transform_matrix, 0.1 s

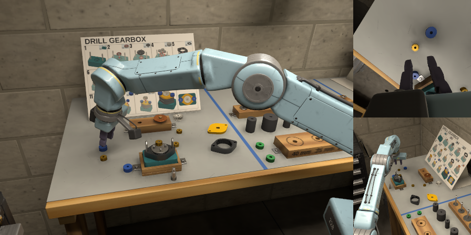R 804 -81 76, 26 -4 -97, -14 -99 0, 27. Base. Camera 505 486 506, 15 -85 -50, -98 -18 1
matrix: 0.957 -0.136 0.258 0.804 -0.131 -0.991 -0.038 -0.081 0.261 0.003 -0.965 0.076; gripper: 0.027
base: 0.000 0.000 0.000

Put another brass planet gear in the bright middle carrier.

matrix: 0.947 -0.173 0.272 0.817 -0.168 -0.985 -0.044 -0.080 0.275 -0.004 -0.961 0.047
